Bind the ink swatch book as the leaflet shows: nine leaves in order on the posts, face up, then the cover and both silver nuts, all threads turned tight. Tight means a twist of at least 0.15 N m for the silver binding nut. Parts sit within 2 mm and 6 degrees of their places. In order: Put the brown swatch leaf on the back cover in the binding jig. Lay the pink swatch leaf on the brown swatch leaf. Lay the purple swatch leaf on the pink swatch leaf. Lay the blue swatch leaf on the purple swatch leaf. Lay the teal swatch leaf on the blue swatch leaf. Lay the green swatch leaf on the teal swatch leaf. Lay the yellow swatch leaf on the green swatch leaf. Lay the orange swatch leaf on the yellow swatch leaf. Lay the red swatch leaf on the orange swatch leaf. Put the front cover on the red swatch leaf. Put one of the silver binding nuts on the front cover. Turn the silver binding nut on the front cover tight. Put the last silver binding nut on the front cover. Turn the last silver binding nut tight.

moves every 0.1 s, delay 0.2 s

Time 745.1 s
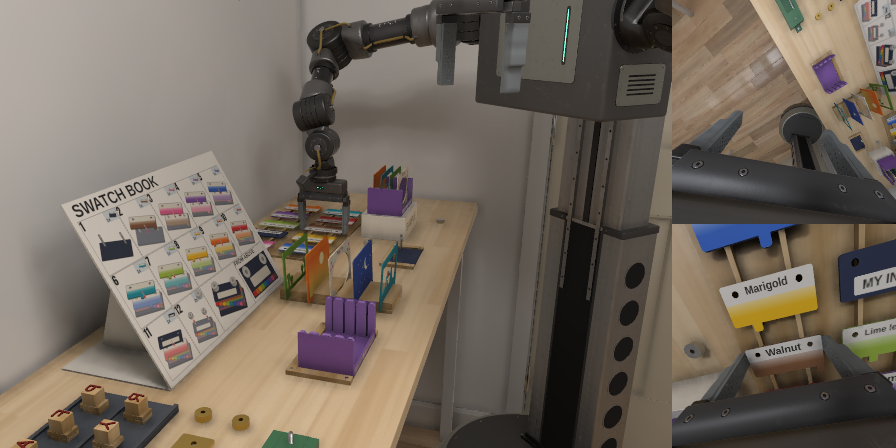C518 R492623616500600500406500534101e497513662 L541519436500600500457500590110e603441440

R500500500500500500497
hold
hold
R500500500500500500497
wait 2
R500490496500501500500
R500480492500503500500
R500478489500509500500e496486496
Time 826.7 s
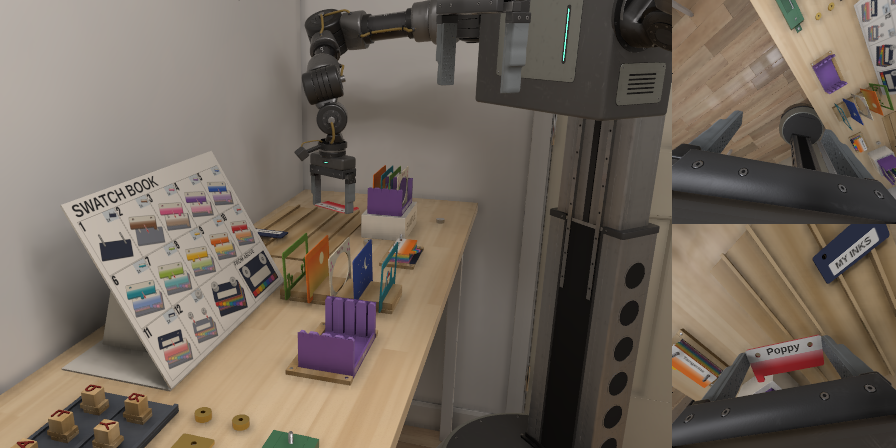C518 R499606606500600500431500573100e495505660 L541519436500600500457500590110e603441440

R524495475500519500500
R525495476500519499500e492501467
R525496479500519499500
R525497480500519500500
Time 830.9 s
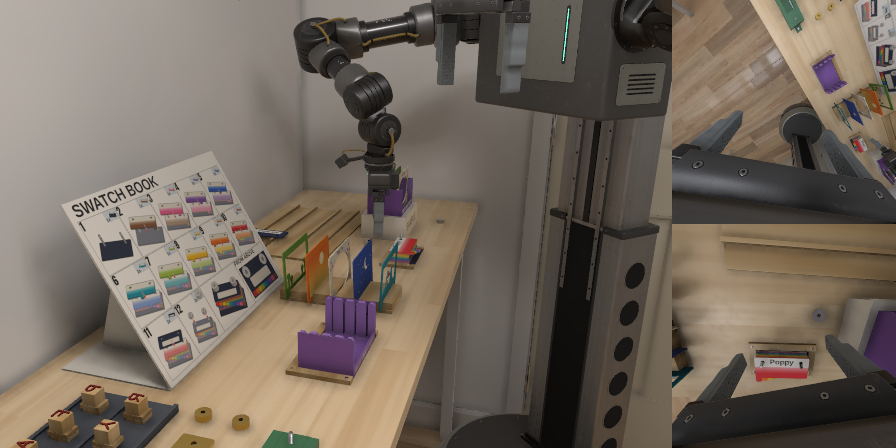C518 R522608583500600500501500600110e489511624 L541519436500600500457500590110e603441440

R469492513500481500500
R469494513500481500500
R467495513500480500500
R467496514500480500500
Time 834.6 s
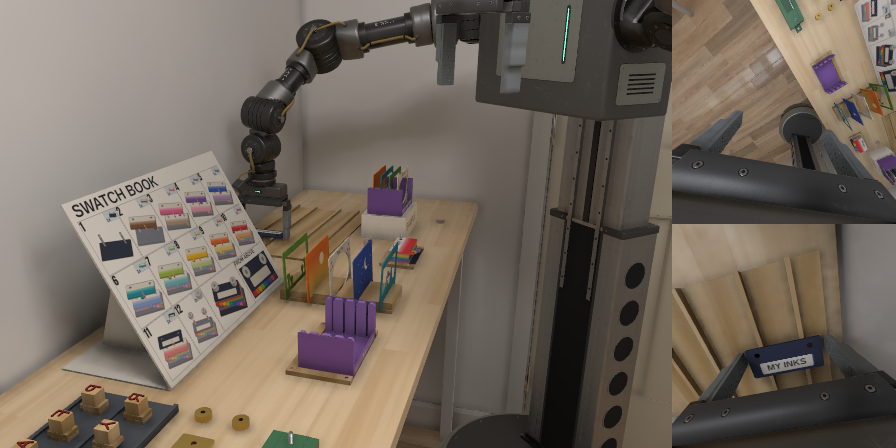C518 R456623608500600500406500533107e490512639 L541519436500600500457500590110e603441440

R500500500500500500497
hold
R500499500500500500497
hold
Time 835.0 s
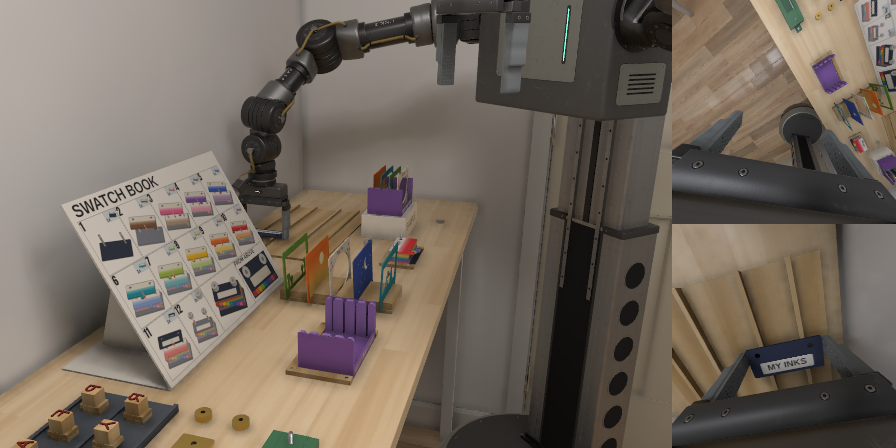C518 R456623608500600500406500533101e490512639 L541519436500600500457500590110e603441440

R500500500500500500497
hold
hold
hold
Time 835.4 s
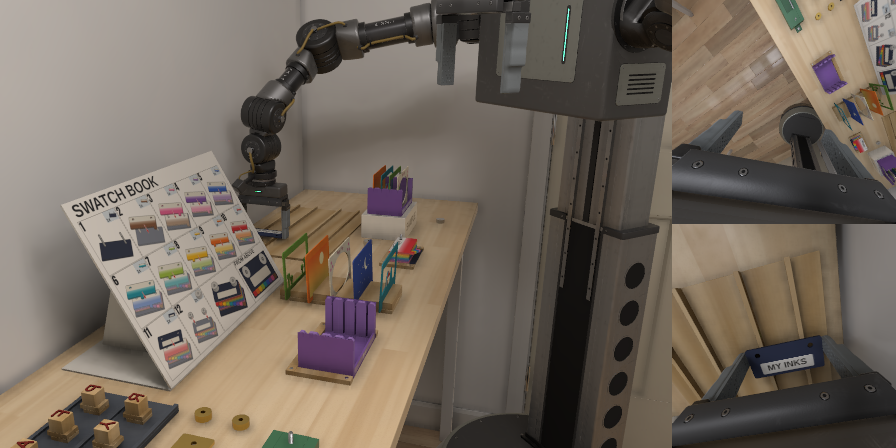C518 R456623608500600500406500533100e490512639 L541519436500600500457500590110e603441440

R508492497500502500500
R517484494500504500500
R522482491500509500500
R523485491500515500500
R525488490500519500500
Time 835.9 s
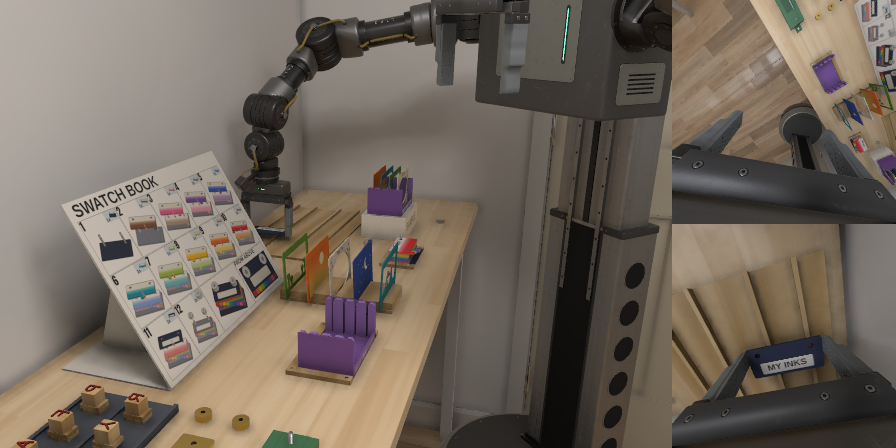C518 R459621607500600500407500536100e490510642 L541520436500600500457500590110e603441440

R525489490500519500500
R526490489500519499500
R527491490500519499500
R529491489500520500500
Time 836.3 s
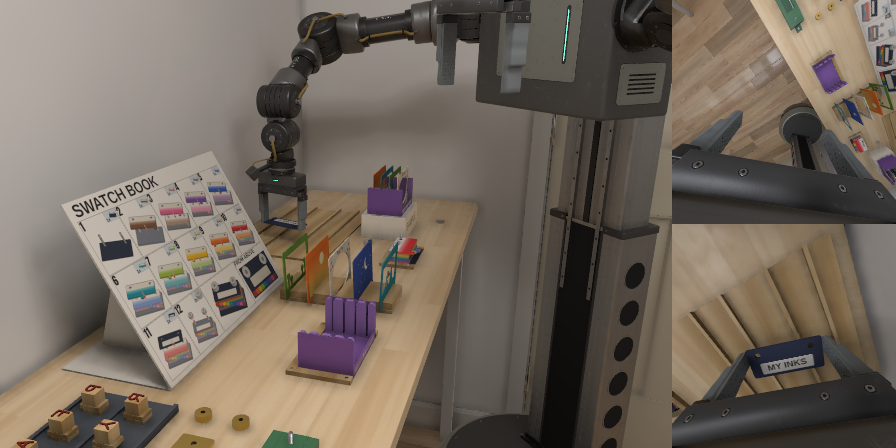C518 R469615603499600500417499556100e491508646 L541519436500600500457500590110e603441440

R529491488500520500500
R529492488500519500500
R529492488500519500500
R531492487500520499500e498498494
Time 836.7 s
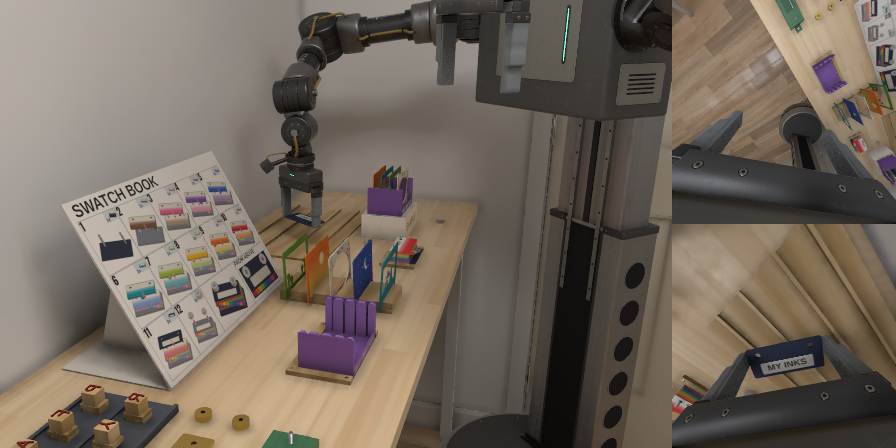C518 R481611599500600500436500577100e491508648 L541519436500600500457500590110e603441440

R532492487500520499500
R533493487500519500500
R533494486500519500500
R535494485500519500500
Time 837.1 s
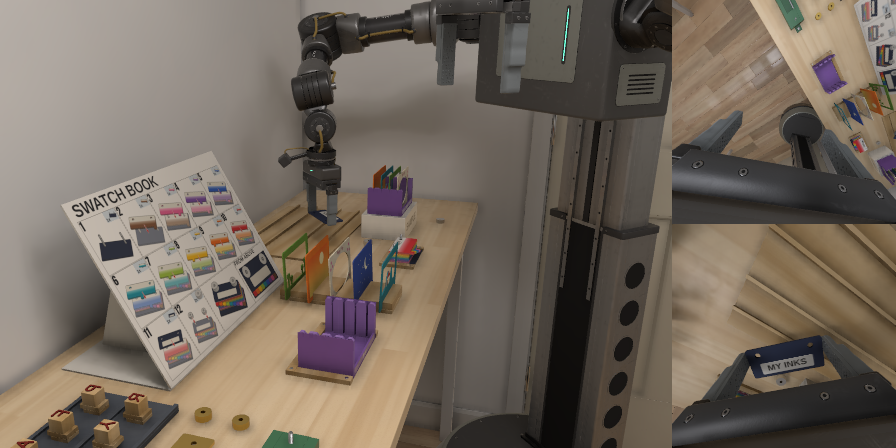C518 R493608594500600500460500592100e491507646 L541520436500600500457500590110e603441440

R536495485500519499500
R537496484500519499500
R538498484500519500500
R540500483500519500500e497505463
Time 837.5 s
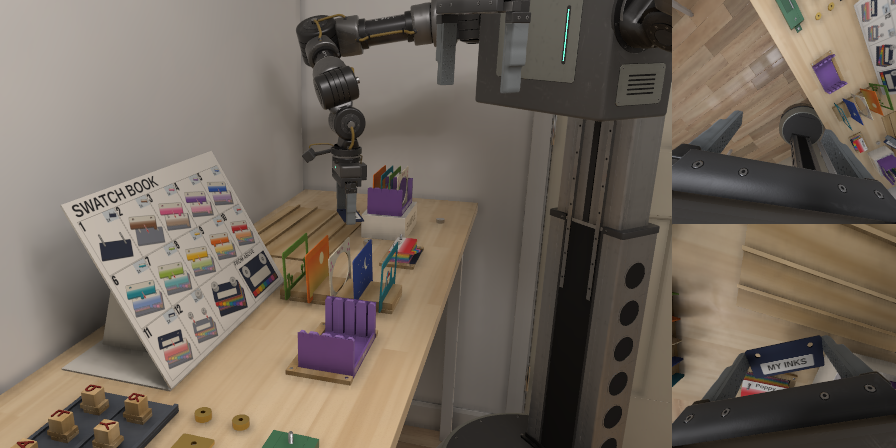C518 R506606589500600500482500598100e490510640 L541519436500600500456500590110e603441440

R541503483500519500500e498502454
R540508483500518500500e500505452
R537513485500517499500e505514457
R527515489500512499500e506519472
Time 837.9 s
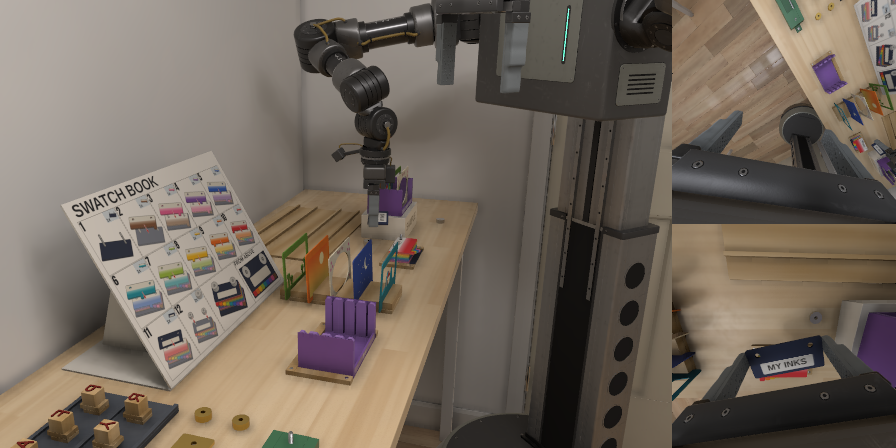C518 R521605583500600500509500600100e489512626 L541519436500600500457500590110e603441440

R516514495500507500500
R506509499500503500500
hold
hold
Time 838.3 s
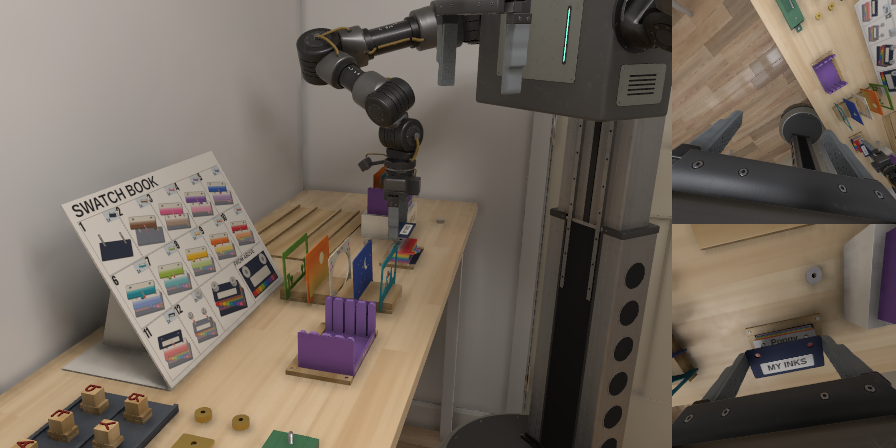C518 R535611578500600500529500596100e491518613 L541520436500600500456500590110e603441440

hold
R500505499
R500511500
R500512501
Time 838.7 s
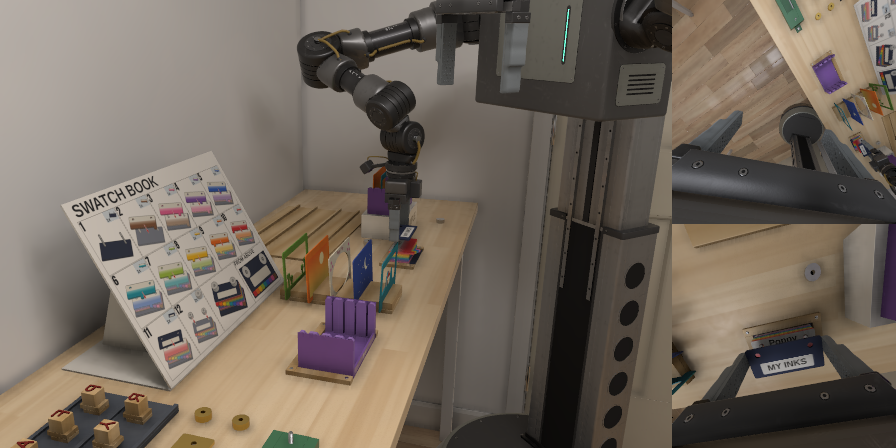C518 R536612578500600500530500595100e492519613 L541519436500600500457500590110e603441440

R500509501
R500507500
R501506500
R500505499
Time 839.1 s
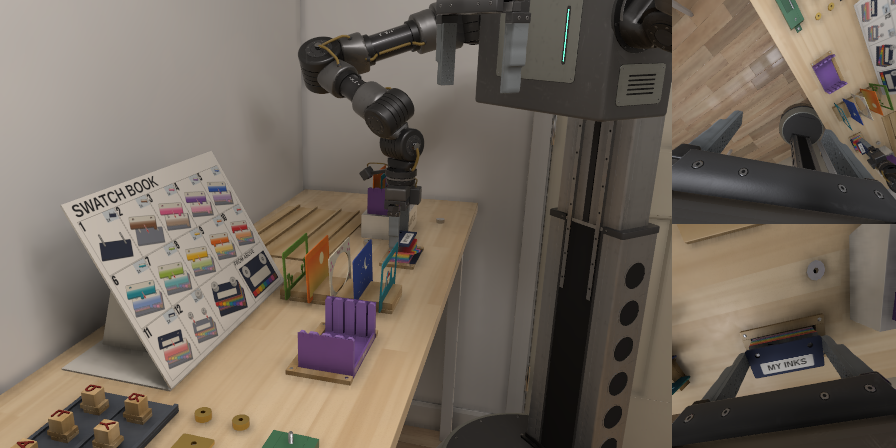C518 R535616578500600500530500595100e492522613 L541519436500600500457500590110e603441440

R500503500500500500510
R500502500
hold
hold
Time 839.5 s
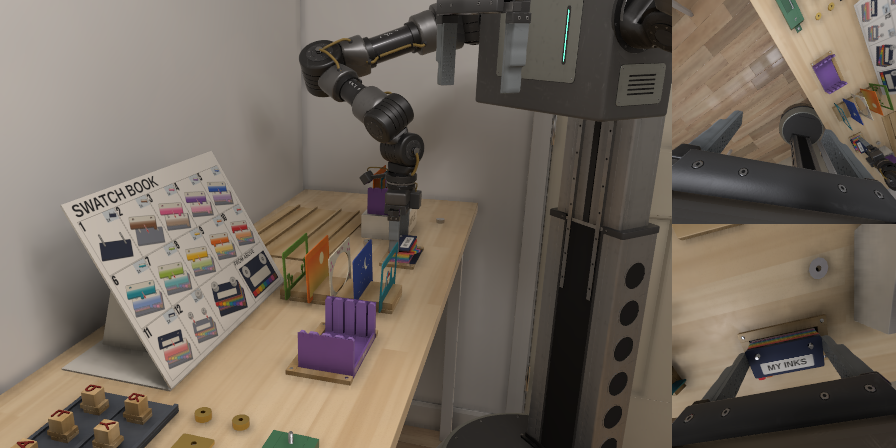C518 R535618578500600500530500595100e493524614 L541520436500600500457500590110e603441440

hold
hold
R496490503500499500500
R492482506500497500500
R490483507500491500500
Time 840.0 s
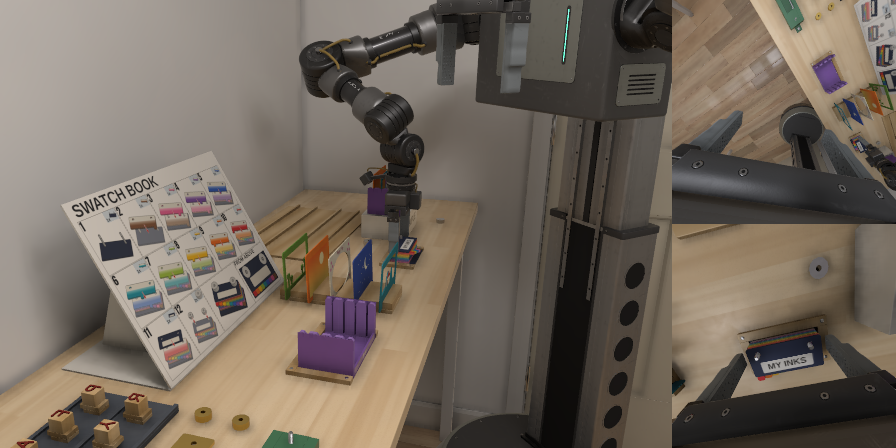C518 R536619578500600500530500595110e493524614 L541519436500600500457500590110e603441440

R490491507500484500500
R489495507500481500500
R488497507500480500460
R488498507500480500460
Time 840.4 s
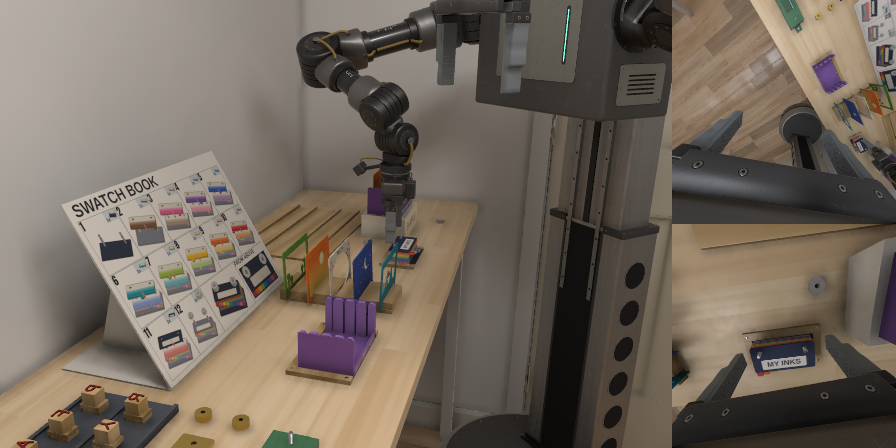C518 R532613580500600500518500598110e491519618 L541519436500600500457500590110e603441440

R487499508500480500460
R487500509500480500460e499493514
R486500510500480500460
R486501511500481500470
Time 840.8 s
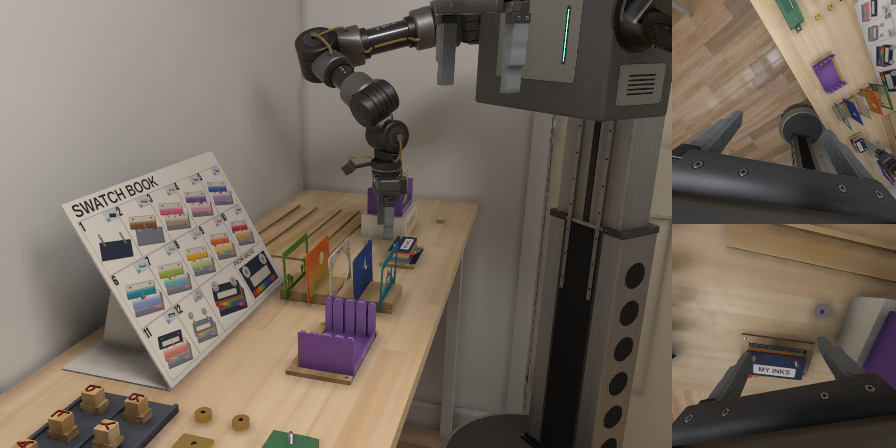C518 R527612583500600500490500599083e490516624 L541520436500600500457500590110e603441440

R487502513500481500500
R488504516500480500500
R489505519500480500500
R494508523500481500500
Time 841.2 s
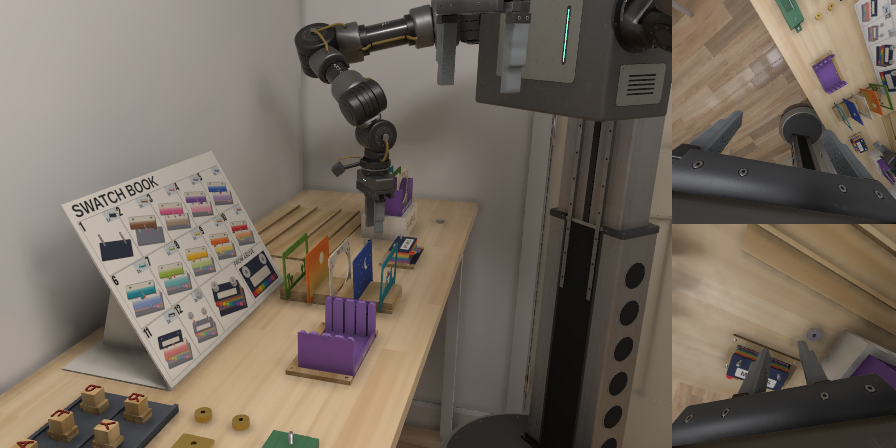C518 R521612587500600500463500593038e490514631 L541520436500600500457500590110e603441440

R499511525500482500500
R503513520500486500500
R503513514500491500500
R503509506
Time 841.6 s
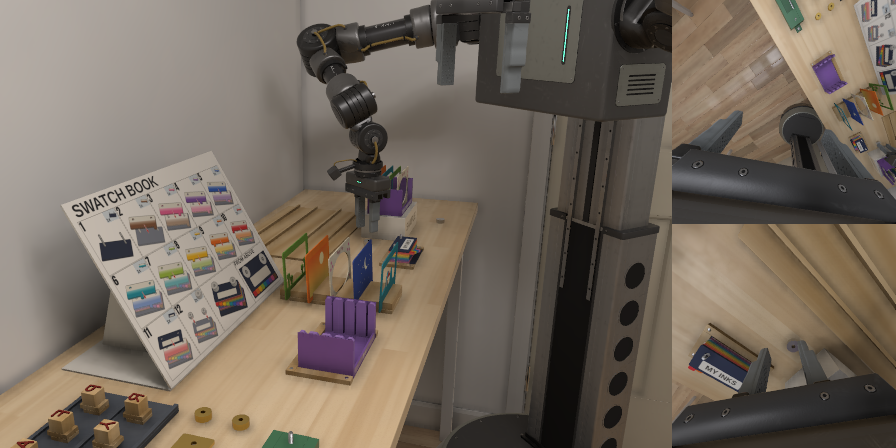C518 R518616596500600500439500579038e491515641 L541519436500600500457500590110e603441440

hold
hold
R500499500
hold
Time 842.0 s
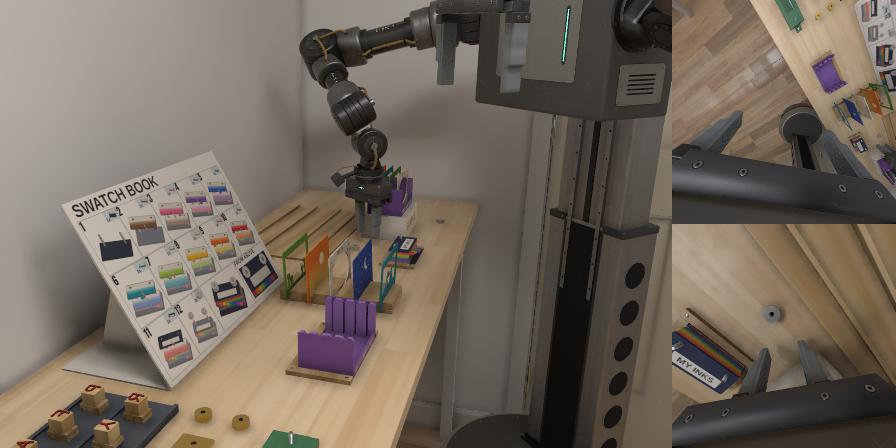C518 R519619600500600500433500574038e492518645 L541519436500600500457500590110e603441440

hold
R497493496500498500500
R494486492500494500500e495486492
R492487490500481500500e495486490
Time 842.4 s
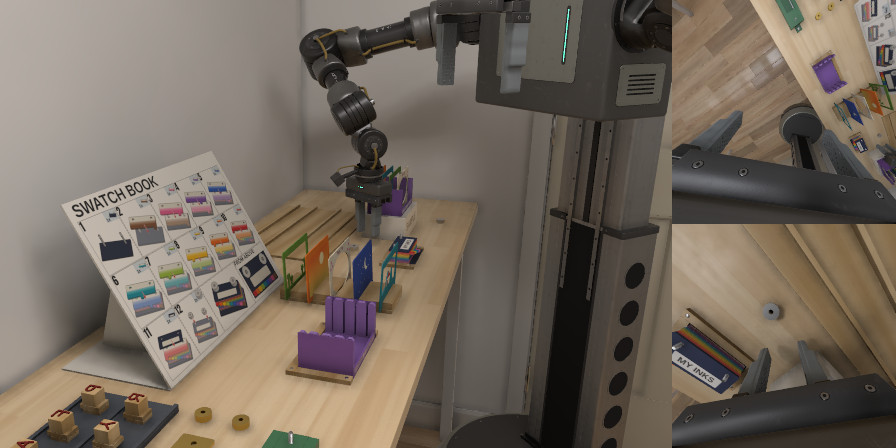C518 R519619600500600500433500574038e492518645 L541519436500600500457500590110e603441440

R493493491500469500500e496490491
R494497492500461500500e497494492
R494498493500459500500e497495494
R494500494500459500500e498497494
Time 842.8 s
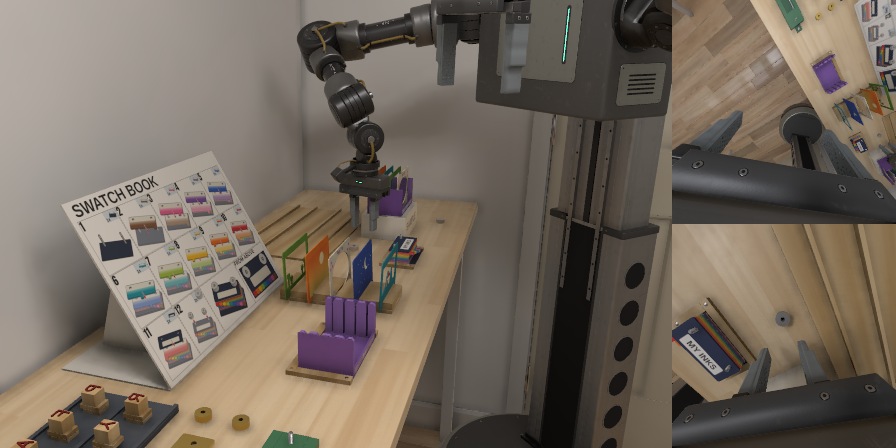C518 R516615596500600500413500550038e491513642 L541520436500600500457500590110e603441440

R494501494500459500500e498496492
R495501494500459500500e498496493
R494502494500459499500e498496494
R494503495500458499500e499498493
